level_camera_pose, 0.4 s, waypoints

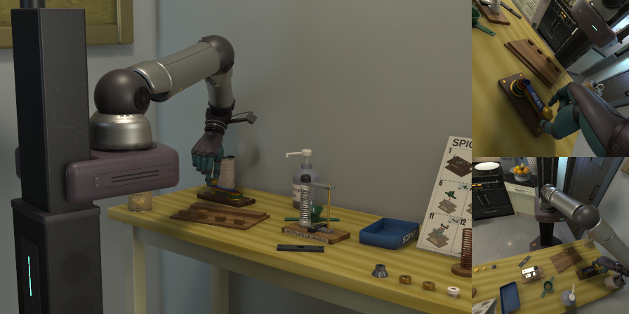R -68 455 1971, -1 100 0, -34 0 -94, 20, tips 17 22 124, 15 71 125, 7 43 68, -10 42 59, -22 41 54. Base. Camera 1281, 0 19 98, 100 0 0
R483614743499600500466500406020t500500500i500500500m500500500r500500500l500500500 B500500500

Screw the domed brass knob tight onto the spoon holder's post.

R483614743499600500466500406019t499501500i500500501m500500505r500500505l500499504
